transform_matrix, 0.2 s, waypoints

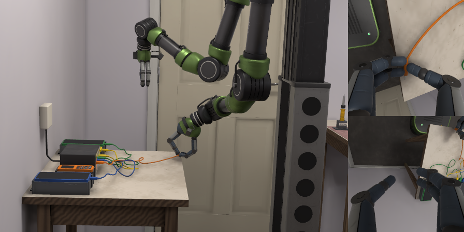R 443 -452 1082, -3 17 -99, -17 97 17, 40, tips 0 -29 145, 12 28 147, -12 28 147. L 297 -155 839, 32 -1 -95, 93 -18 32, 1, tips 0 10 129, 12 -8 131, -12 -9 131. Base. Camera 393 1846 1347, -4 -98 -17, -100 3 3
right matrix: -0.984 -0.173 -0.029 0.443 -0.176 0.970 0.170 -0.452 -0.001 0.172 -0.985 1.082; gripper: 0.040; thumb: 0.000 -0.029 0.145; index: 0.012 0.028 0.147; middle: -0.012 0.028 0.147
left matrix: 0.172 0.932 0.318 0.297 0.984 -0.178 -0.013 -0.155 0.045 0.315 -0.948 0.839; gripper: 0.001; thumb: 0.000 0.010 0.129; index: 0.012 -0.008 0.131; middle: -0.012 -0.009 0.131
base: 0.000 0.000 0.000

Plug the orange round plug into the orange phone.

left matrix: 0.041 0.923 0.382 0.284 0.999 -0.048 0.010 -0.156 0.027 0.381 -0.924 0.835; gripper: 0.000; thumb: 0.000 0.007 0.128; index: 0.012 -0.005 0.129; middle: -0.012 -0.006 0.129
